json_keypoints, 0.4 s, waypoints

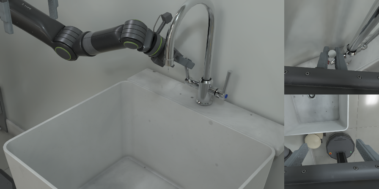R 594 108 1198, 0 0 -100, 0 -100 0, 110. L 732 543 971, 43 71 -56, 87 -50 3, 13. Camera 1360 -377 1543, -56 64 -53, 75 67 1
{"right": {"points": [593.9, 108.6, 1318.0, 593.5, 173.3, 1197.8, 593.5, 43.3, 1198.1]}, "left": {"points": [680.6, 457.9, 1037.9, 746.3, 535.0, 971.4, 717.7, 551.4, 970.4]}}

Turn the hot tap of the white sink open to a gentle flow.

{"right": {"points": [594.1, 108.0, 1317.9, 593.8, 172.8, 1197.8, 593.8, 42.8, 1198.1]}, "left": {"points": [680.7, 431.7, 1017.0, 744.8, 521.2, 967.1, 720.2, 535.4, 969.0]}}
